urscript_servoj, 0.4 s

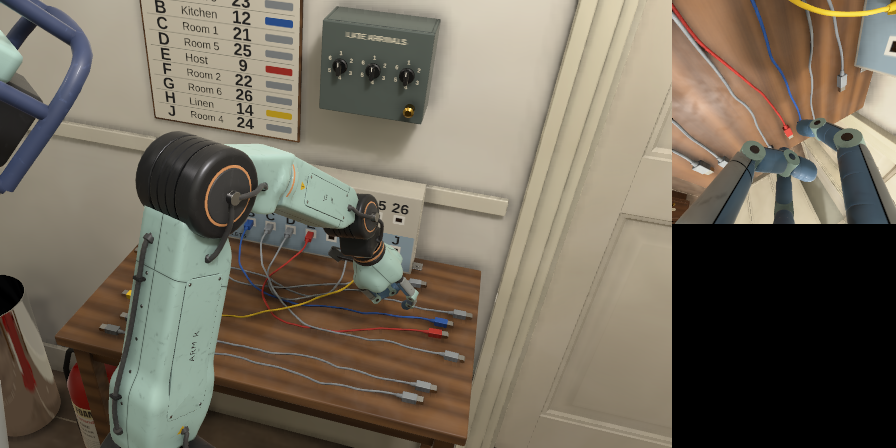R joints 23 3 114 -14 28 39, 447 -229 87, 30 -33 -89, 58 -68 45, 34, tips 0 25 111, 21 13 146, -21 12 146. Torso joints 83. Base. Camera -409 -289 843, 80 17 -57, 24 -97 6
servoj([0.3945, 0.0444, 1.9902, -0.2475, 0.4910, 0.6866])
rq_move(195)
set_thumb([0.000, 0.025, 0.111])
set_index([0.021, 0.013, 0.146])
set_middle([-0.021, 0.012, 0.146])
set_torso([0.083])
set_base([0.000, 0.000, 0.0000])

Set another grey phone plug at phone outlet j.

servoj([0.4293, 0.0318, 2.0445, -0.4640, 0.6039, 1.2186])
rq_move(194)
